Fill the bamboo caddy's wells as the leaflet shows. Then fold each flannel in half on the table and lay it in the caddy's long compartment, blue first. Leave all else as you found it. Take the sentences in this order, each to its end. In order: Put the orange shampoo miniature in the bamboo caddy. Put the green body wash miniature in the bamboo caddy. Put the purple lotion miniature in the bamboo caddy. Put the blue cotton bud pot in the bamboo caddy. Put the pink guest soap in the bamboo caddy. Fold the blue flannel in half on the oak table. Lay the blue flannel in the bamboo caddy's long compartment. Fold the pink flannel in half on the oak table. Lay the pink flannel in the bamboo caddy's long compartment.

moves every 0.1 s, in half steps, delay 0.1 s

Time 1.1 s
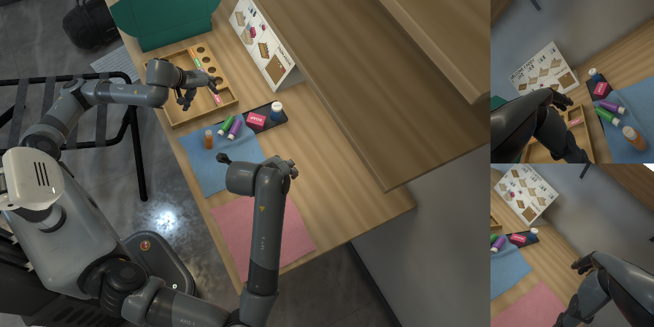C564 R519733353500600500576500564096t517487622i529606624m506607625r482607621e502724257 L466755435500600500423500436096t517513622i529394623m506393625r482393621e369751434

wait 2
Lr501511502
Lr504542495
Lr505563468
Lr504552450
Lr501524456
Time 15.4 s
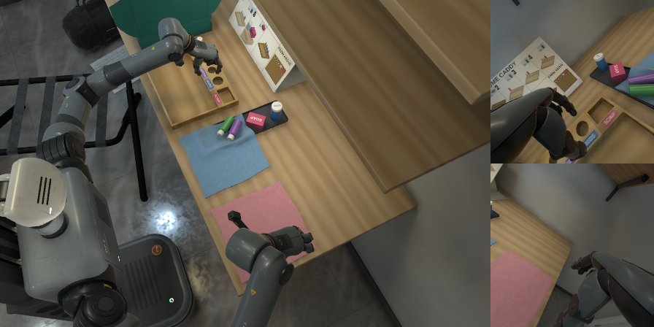C564 R526733309500600500593500537096t517487622i529606623m506607625r482607621e480724222 L473770469500600500402500480028t517485624i526426625m506456575r487460567e371754435

L525514394500536500500t500497500i500502500
L523514396498536500500t500499499i499507499m500500499r500500499
L525514398498536500500t500499500i500501500r500501500
L525516400498536498500t500498499i500502499r500501500
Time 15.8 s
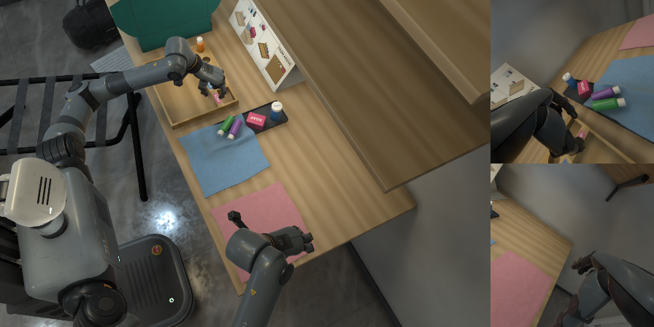C564 R526733309500600500593500537096t517487622i529606623m506607625r482607621e480724222 L479773443500600501401499511020t517481624i525432625m506456575r487460566e373757434

L525520402498534500500t501493499i500504499m500500499r500500499
L519526417500528500500t500499500i500499500m500500501r500499500
L513532447500518500500t500497500i500502500m500500499
L506528472498510500500t499500501i500497501m500500501r500500501
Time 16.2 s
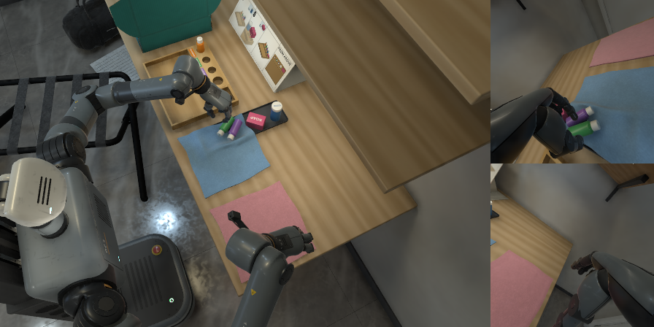C564 R526733308500600500593500537096t517487622i529606623m506607625r482607621e480724222 L482778427500600501405499530016t517477623i525433625m506456575r487460566e377761433

L501514490
hold
Li500499500
hold
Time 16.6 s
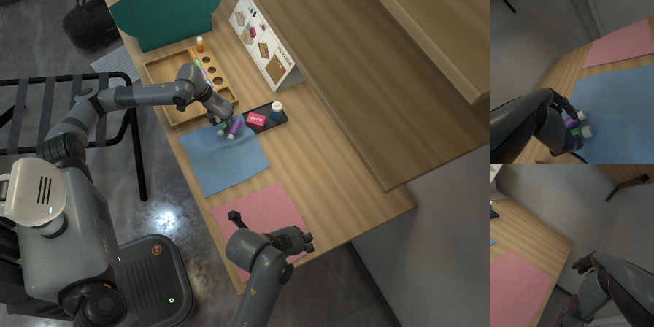C564 R526733309500600500593500537096t517487622i529606623m506607625r482607621e480724222 L483781425500600500406500533017t516477624i526431625m506456575r487460567e377761432

L498506498
L496520498
L494530497
L496532498
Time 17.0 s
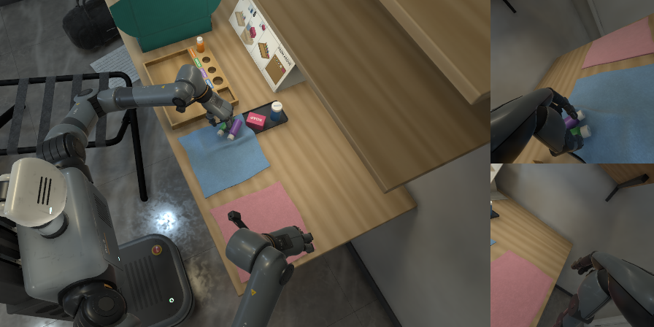C564 R526733309500600500593500537096t517487622i529606623m506607625r482607621e480724222 L482784424500600500406500533017t516477624i526431625m506456575r487460567e375763432

L498530500
L498528500
L500518500
L500508500
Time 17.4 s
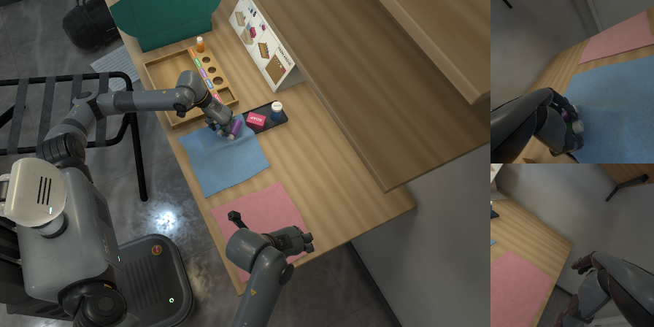C564 R526733309500600500593500537096t517487622i529606623m506607625r482607621e480724222 L482790424500600499406500533017t516477624i526431625m506456575r487460567e374764430

hold
hold
hold
hold
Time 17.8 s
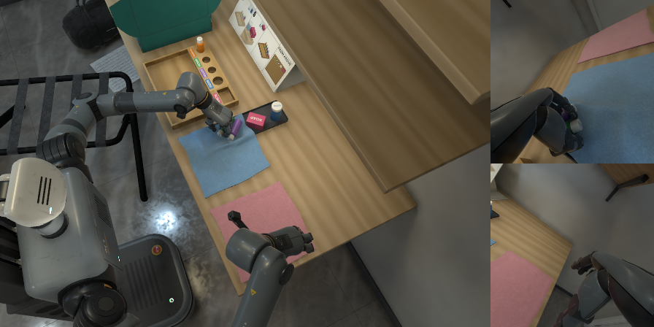C564 R526733309500600500593500537096t517487622i529606623m506607625r482607621e480724222 L482791424500600500406500533017t516477624i526431625m506456575r487460567e374765430

L502500498t500493500i499506500
L504500496
Lt500493500i499506500
Lt501496499i500504499m500500499
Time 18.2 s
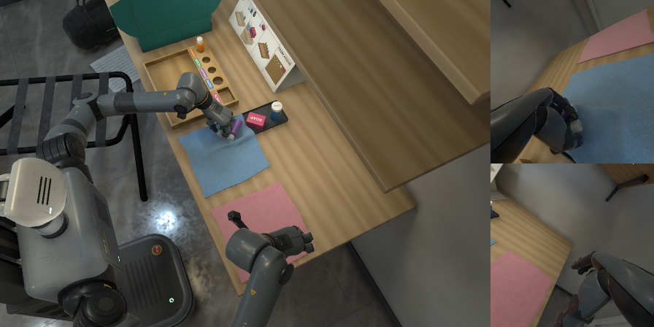C564 R526733309500600500593500537096t517487622i529606623m506607625r482607621e480724222 L482791424500600500406500533009t516471624i525436625m506456575r487460567e374765430

Lt501493498i499507498m500500497r500500497
hold
Lt501493498i500507498m500500497r500500497
Lm500500497r500500497
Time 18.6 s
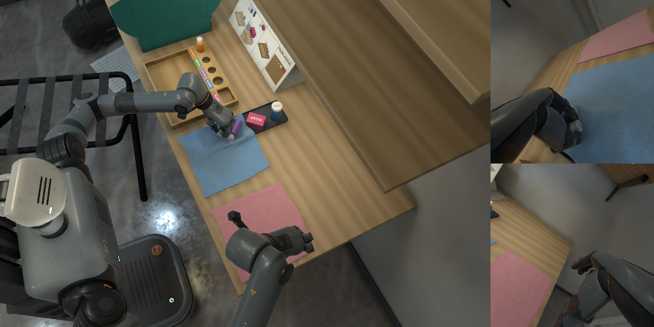C564 R526733309500600500593500537096t517487622i529606623m506607625r482607621e480724222 L482791424500600500405500533007t516470624i525437625m506456572r487460564e374765430

Lm500500497r500500497
Lm500500497r500500497
L500498500
L502484504m500500497r500499498
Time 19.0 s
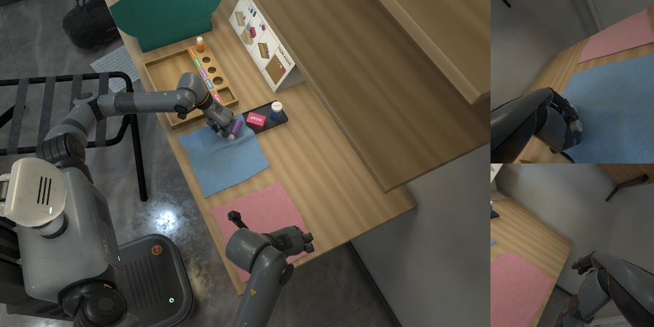C564 R526733309500600500593500537096t517487622i529606623m506607625r482607621e480724222 L482791424500600500406500533007t516469623i525437625m506456569r487460560e374765430

L505468508
L509462513
L511464517500502500500m500500498r500499499
L514464521
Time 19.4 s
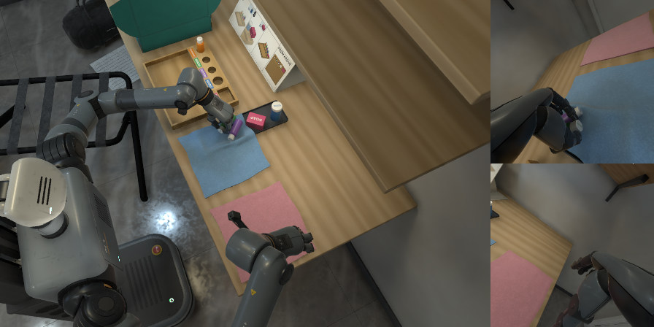C564 R526733309500600500593500537096t517487622i529606623m506607625r482607621e480724222 L484784426500600500406500533007t516469623i525437625m506456566r487459559e378762432

L514468523
L516474525
L518476528
L519480530
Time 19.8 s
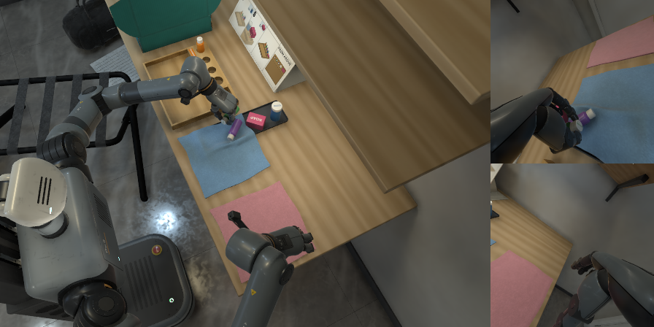C564 R526733309500600500593500537096t517487622i529606623m506607625r482607621e480724222 L487778431500600500406500533007t516469623i525437625m506456565r487458558e383759434

L521486532
L521490532
L521492532
L517486530
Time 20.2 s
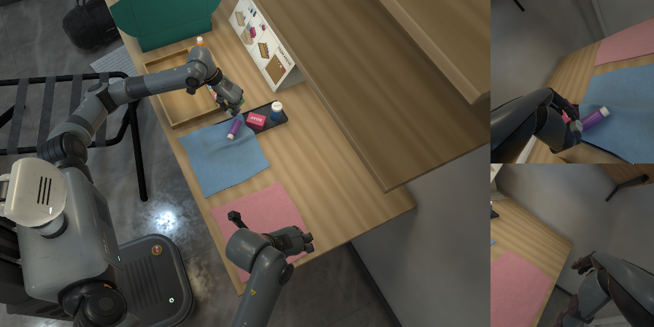C564 R526733309500600500593500537096t517487622i529606623m506607625r482607621e480724222 L492775439500600500406500533007t516469623i525437625m506456565r487458558e389756435

L514476523
L509466513
L502462504
L498474500
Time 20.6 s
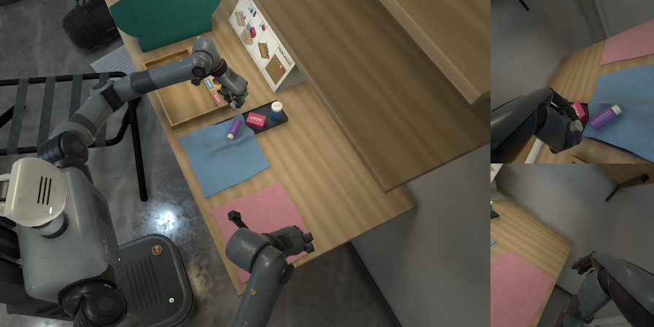C564 R526733309500600500593500537096t517487622i529606623m506607625r482607621e480724222 L495769443500600500406500533007t516469623i525437625m506456565r487458558e392753435

hold
hold
hold
Lt501495499
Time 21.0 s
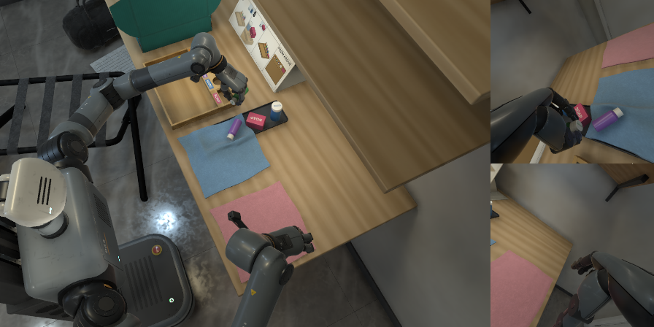C564 R526733309500600500593500537096t517487622i529606623m506607625r482607621e480724222 L494767443500600500406500533007t516469623i525437625m506456565r487458558e392753436

Li500506498m500500501
Lt501496499m500500502r500500501
Li500505499
Li500504499m500500502r500501502
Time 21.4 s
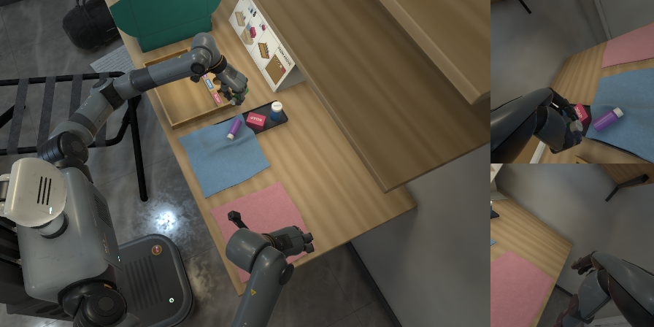C564 R526733309500600500593500537096t517487622i529606623m506607625r482607621e480724222 L494767443500600500406500533007t516470623i525437625m506456566r487458559e392753435

Lt501496499m500500502
hold
Li500501500r500500501
Lm500500501
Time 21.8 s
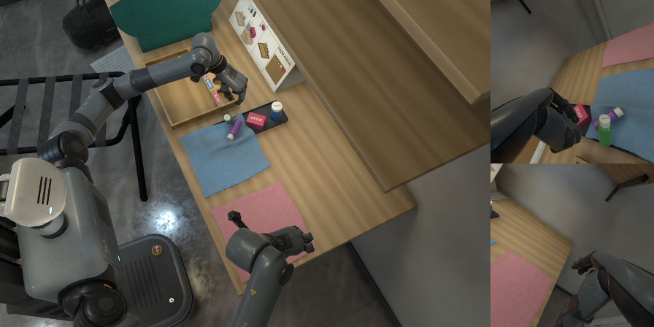C564 R526733309500600500593500537096t517487622i529606623m506607625r482607621e480724222 L494767443500600500406500533002t517467623i525441624m506456568r487459560e392753435

Lt500502501i500498501m500500506r500501506
Lt500500501i500501500m500500504r500501504
Lt500502501i500498501m500500505r500501504
Lr500500502
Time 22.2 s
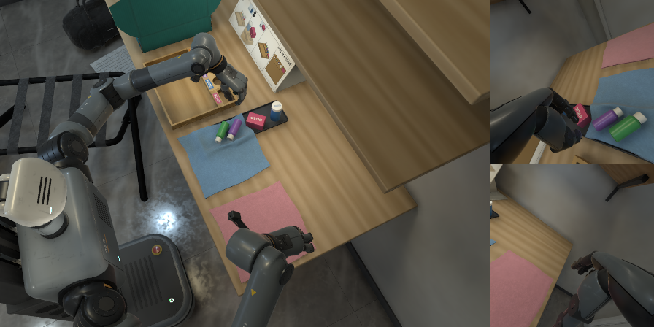C564 R526733309500600500593500537096t517487622i529606623m506607625r482607621e480724222 L494767443500600500406500533003t517468623i525440625m506456573r487460565e392753435

Lt500501500
Lt500505501i501493502m500500505
Lt500515502i501486502m500498519
Lt500529502i503466501m500471543
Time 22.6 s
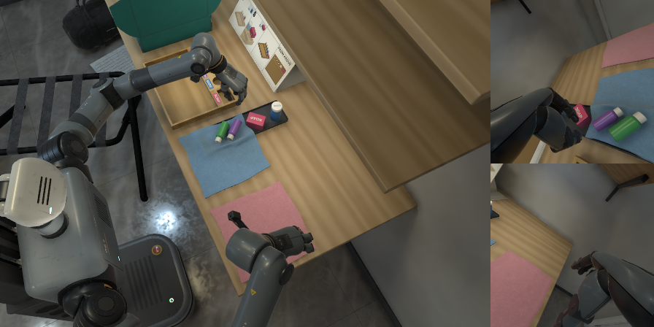C564 R526733309500600500593500537096t517487622i529606623m506607625r482607621e480724222 L494767443500600500406500533009t517471624i525435626m506457578r487460567e392753435

Lt500536498i503465498m500448543
Lt500529496i502478497m500447527
Lt500518496i501487496m500467507
Lm500486500
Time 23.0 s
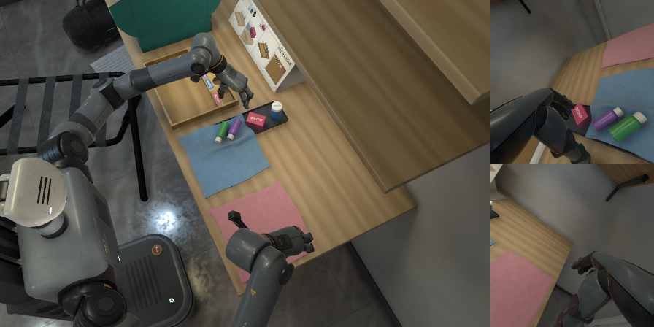C564 R526733309500600500593500537096t517487622i529606623m506607625r482607621e480724222 L494767443500600500406500533088t517508623i528400625m506406625r487460567e392753435

Lt500503499m500490499
Lm500493500
Lt500498501i499507502m500504500
L495502492506500497500t500492502i499513502m500512500
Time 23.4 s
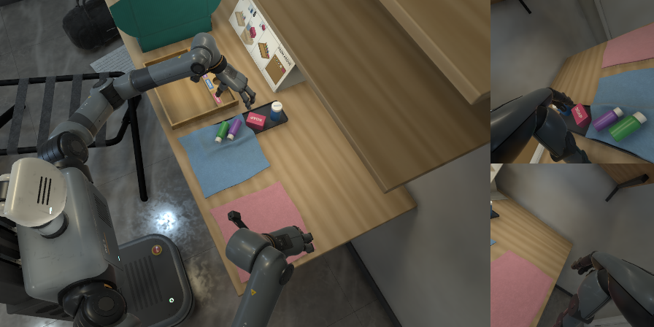C564 R526733309500600500593500537096t517487622i529606623m506607625r482607621e480724222 L494767443500600500406500533096t517513622i529395623m506393625r487460567e392753435

L488506479514500495500t500487502i498516501m500512500
L479510466525500492500t500487501i499511500m500512500
L476512458529500489500i499510499m500512500
L472512451531500489500i499511500m500512500
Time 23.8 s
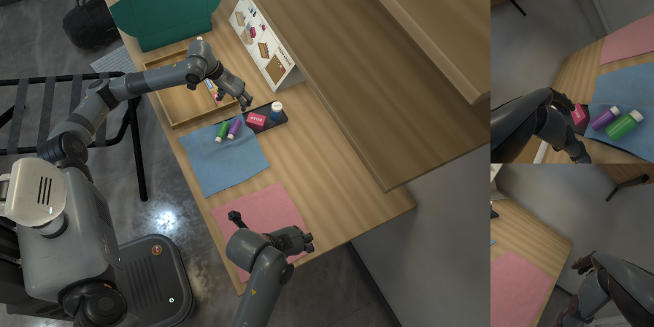C564 R526733309500600500593500537096t517487622i529606623m506607625r482607621e480724222 L491769438505599514406500533072t517499625i527412625m506409625r487460567e384755435

L472514449533500489500t500496499i499511500m500512500
L472516451535500489500t500491499i500505500m500505500
L474516452533500489500t500489500i500503500m500505500
L474518452533500489500t500489500
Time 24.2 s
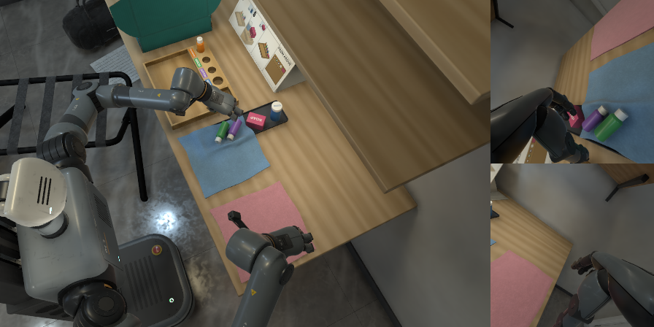C564 R526733309500600500593500537096t517487622i529606623m506607625r482607621e480724222 L486772427513592538406500533053t517492624i526422625m506421625r487460567e374757434

L474520454533500489500t500499500i500503500m500503500
L479526462533502489500t500496499i500504499m500504499r500500498
L487532471531502491500t500497500i500501500m500501500r500499500
L494530481525500492500t500495500i500501500m500501500r500500499
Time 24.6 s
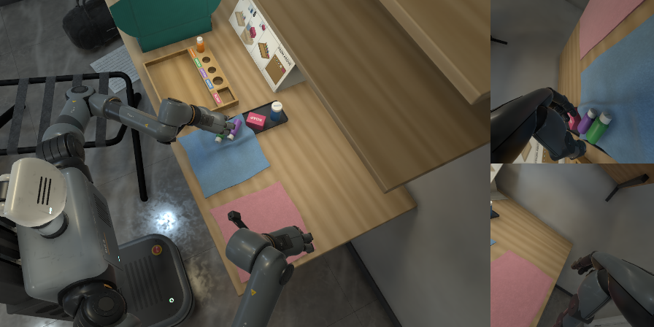C564 R526733308500600500593500537096t517487622i529606623m506607625r482607621e480724222 L481777419521578558406500534043t517485623i526426624m506426624r487460566e369760432

L497524490519500494500t500498500i500498500m500498500r500500501
L498514496i500499500
Lm500499500
hold
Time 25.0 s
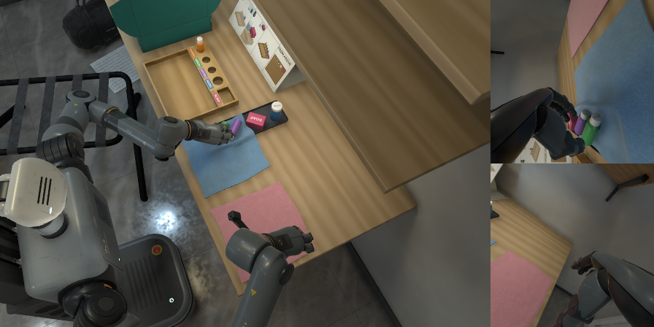C564 R526733309500600500593500537096t517487622i529606623m506607625r482607621e480724222 L481780417524571566406500534041t517482623i526425624m506424624r487460567e368763431

hold
L496518502
L494534503500498500500
L495540506
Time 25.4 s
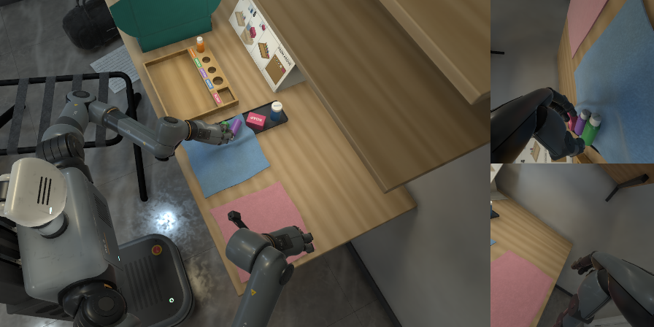C564 R526733309500600500593500537096t517487622i529606623m506607625r482607621e480724222 L480783417524571566406500534041t517482623i526424624m506424624r487460567e366764430

L499536508500498500500
L501532510
L501526510
L501514506
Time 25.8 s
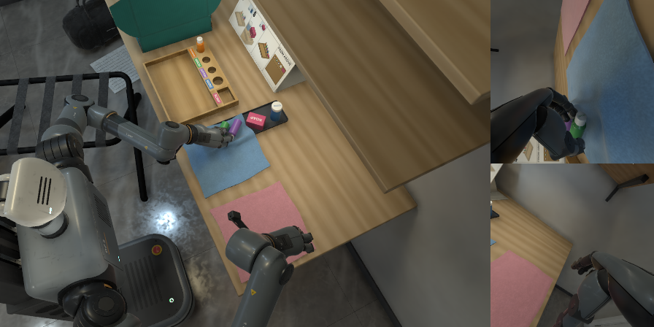C564 R526733309500600500593500537096t517487622i529606623m506607625r482607621e480724222 L480791419523571566406500533041t517482623i526424624m506424624r487460567e365766428

hold
hold
hold
hold
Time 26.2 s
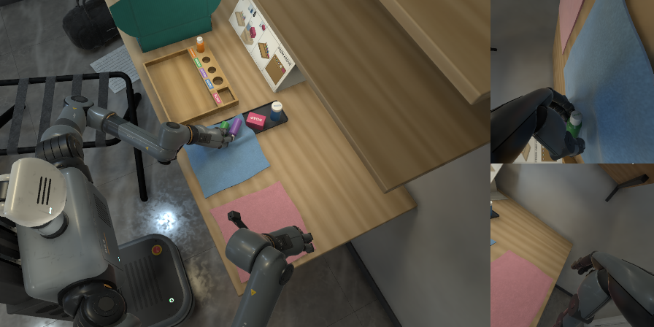C564 R526733309500600500593500537096t517487622i529606623m506607625r482607621e480724222 L480791419523571566406500533041t517482623i526424624m506424624r487460567e364766428

L502500500t500495500i500505500m500505500
L504500498t500489500i499510500m500511500
Lt500499500i500500501m500501500
Lt500495499i500502499m500501499r500500499
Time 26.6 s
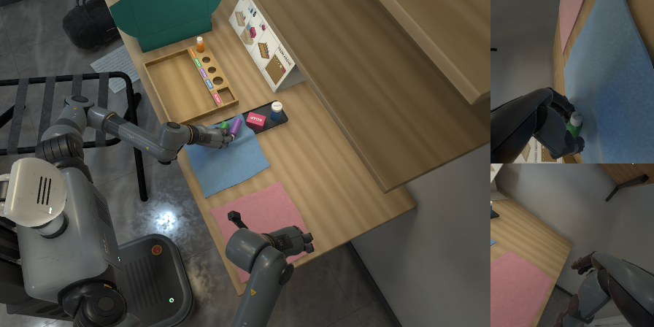C564 R526733309500600500593500537096t517487622i529606623m506607625r482607621e480724222 L481791419523571566406500533028t517476623i526431625m506431625r487460567e365766428

Lt501491498i500504499m500503499r500500497
Lt501488498i499507499m500507499
Lt500492499m500505500r500500497
Lt500495499i500504499m500503499r500500497
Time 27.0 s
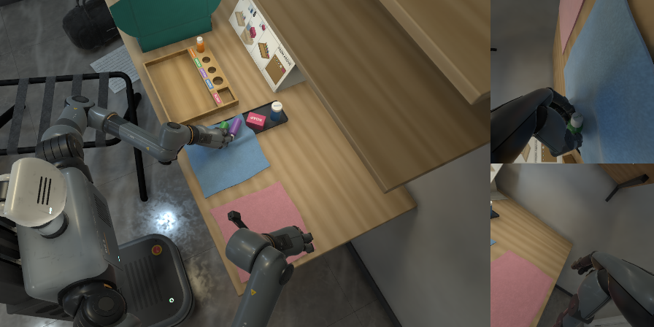C564 R526733309500600500593500537096t517487622i529606623m506607625r482607621e480724222 L481791419523571566406500533024t517473623i526431625m506432624r487460564e365766428

Lr500500497
Li500503499m500502499r500500497
Lr500500497
hold
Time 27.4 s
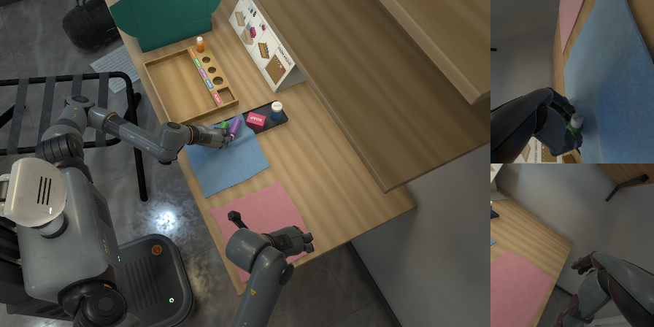C564 R526733309500600500593500537096t517487622i529606623m506607625r482607621e480724222 L481791419523571566406500533025t517473623i525431624m506432624r487460560e365766428

L500496500t501494499r500499498
L500476502
L497456506496498500500
L495450516484494501500i500504500m500503500r500499499
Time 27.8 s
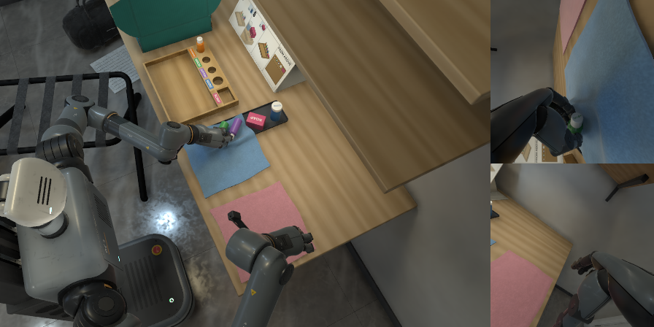C564 R526733309500600500593500537096t517487622i529606623m506607625r482607621e480724222 L481788420523571566406500533025t517473623i526431624m506432624r487459558e365764429

L492454527472490500500
L487462533466490499500t500493498i500505499m500503499r500499499e481472510
L487468535464488499500t500492499i500506499m500503499
L487468537464488499500t501490498m500504499
